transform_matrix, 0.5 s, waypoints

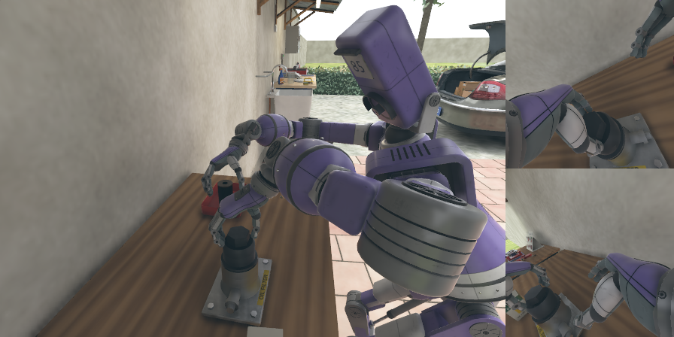R 536 153 1056, -44 61 -66, 82 58 0, 77, tips 15 1 124, 21 92 126, 4 93 125, -13 93 122. L 432 301 1029, 0 0 -100, -90 -44 0, 60, tips 15 -9 124, 21 -84 125, 4 -84 125, -13 -85 121. Base. Camera 211 748 1428, 34 -84 -42, -93 -37 -1
right matrix: -0.379 0.815 -0.438 0.536 0.537 0.579 0.613 0.153 0.754 -0.003 -0.657 1.056; gripper: 0.077; thumb: 0.015 0.001 0.124; index: 0.021 0.092 0.126; middle: 0.004 0.093 0.125; ring: -0.013 0.093 0.122
left matrix: 0.445 -0.896 0.004 0.432 -0.896 -0.445 0.000 0.301 0.001 -0.004 -1.000 1.029; gripper: 0.060; thumb: 0.015 -0.009 0.124; index: 0.021 -0.084 0.125; middle: 0.004 -0.084 0.125; ring: -0.013 -0.085 0.121
base: 0.000 0.000 0.000

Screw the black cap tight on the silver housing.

right matrix: -0.379 0.815 -0.438 0.536 0.537 0.579 0.613 0.153 0.753 -0.003 -0.657 1.056; index: 0.021 0.093 0.125
left matrix: 0.447 -0.894 0.004 0.431 -0.894 -0.448 -0.001 0.302 0.003 -0.003 -1.000 1.029; gripper: 0.055; thumb: 0.015 -0.014 0.124; index: 0.021 -0.080 0.125; middle: 0.004 -0.080 0.125; ring: -0.013 -0.081 0.121
